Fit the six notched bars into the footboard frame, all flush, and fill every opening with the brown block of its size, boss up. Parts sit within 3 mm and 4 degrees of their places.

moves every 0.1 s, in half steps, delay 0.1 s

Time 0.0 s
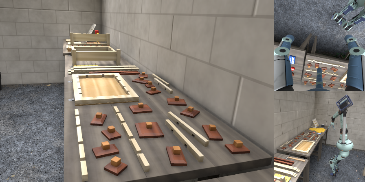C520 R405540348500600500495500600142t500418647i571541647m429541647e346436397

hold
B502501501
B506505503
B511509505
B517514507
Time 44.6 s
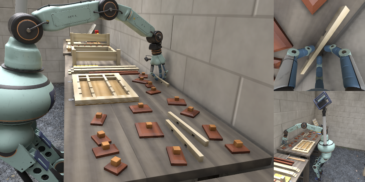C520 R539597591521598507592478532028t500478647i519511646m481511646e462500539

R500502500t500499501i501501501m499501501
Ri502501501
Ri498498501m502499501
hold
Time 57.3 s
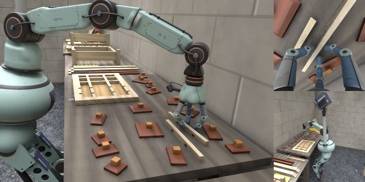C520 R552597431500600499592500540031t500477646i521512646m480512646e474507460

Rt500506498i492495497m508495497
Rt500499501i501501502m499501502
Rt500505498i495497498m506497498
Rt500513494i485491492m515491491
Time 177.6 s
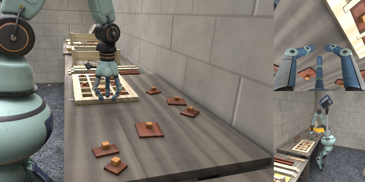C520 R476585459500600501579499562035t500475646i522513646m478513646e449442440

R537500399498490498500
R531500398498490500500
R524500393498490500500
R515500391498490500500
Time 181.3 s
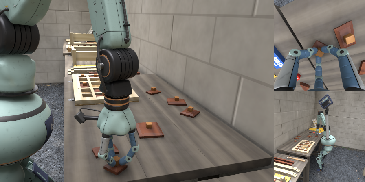C520 R493595371500600500553500585015t500486643i515506644m485506644e466453396

R500472500
R500454500
R498444500
R498446500
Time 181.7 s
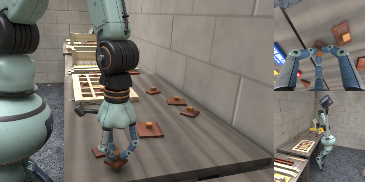C520 R493589371500600500553500585015t500486643i515506644m485506644e462449398

R500460500
R502480500i474491484m526491484
hold
hold
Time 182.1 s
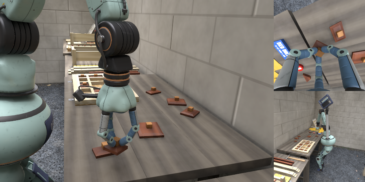C520 R493581371501600500553500585015t500486643i515506644m485506644e456445401

hold
R489500527500494500500
R479500557500488500500t500512493i474492483m526492483
R471500581500484498500
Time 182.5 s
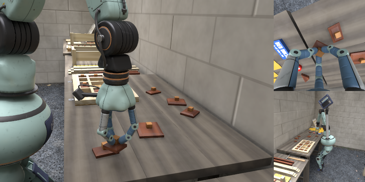C520 R491581375500600500550500586014t500487643i515506644m485506644e455444402

R469500594499480496500
R482500597500478498500
R497500600500478498500t500511494i473492483m527492483
R514500601502480498500
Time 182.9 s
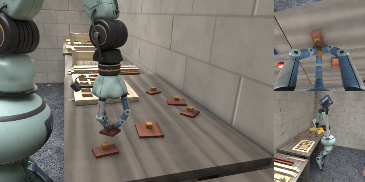C520 R486581395502600499537500593014t500487643i515507644m485506644e451440412

R522500604502480498500
R518500602500480498500
R512500604500482498500i473492482
R504500605502484498500t500510495m528492482
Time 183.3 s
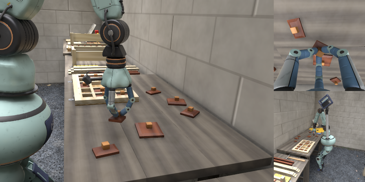C520 R489581417504600498522501597014t500487643i515507644m485506644e450439421

R498500604502484498500i472492482
R488498604500484498500
R480498604500484498500
R471500603500486498500
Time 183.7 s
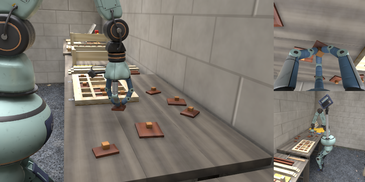C520 R487581440506600498510502599014t500487643i515507644m485507644e448439430

R466502598500486500500
R458502596502486500500t500509495
R451500593502484498500m529492481
R442500589500484498500i471492481
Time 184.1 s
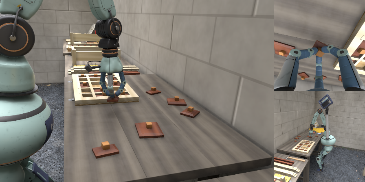C520 R479581461508600498499502600014t500487643i515507644m485506644e445439438

R437502584500484500500
R430502579500482500500
R424502572498482498500
R421502564498482498500t500508496
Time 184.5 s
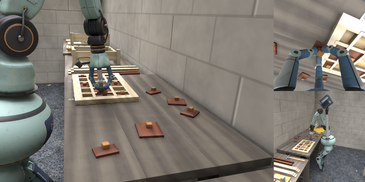C520 R464581478509600498486504599014t500487643i515507644m485507644e440440446

R424504558498480500500
R436510549500482500500
R455520541500486500500
R477528527500490500500
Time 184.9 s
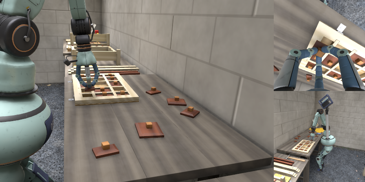C520 R450582489511599498474505597015t500486643i515507644m485506644e435440454

R493530514m530493480
R501518504500498500500
Ri471493481
Rt500507496m529493481
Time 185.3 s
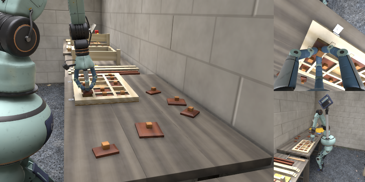C520 R447587493512599497470506595015t500486643i515507644m485507644e436444461

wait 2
R500508498500500502500t500507497
R500514498
R494512503m530493481
R491506506500502502500i470493481
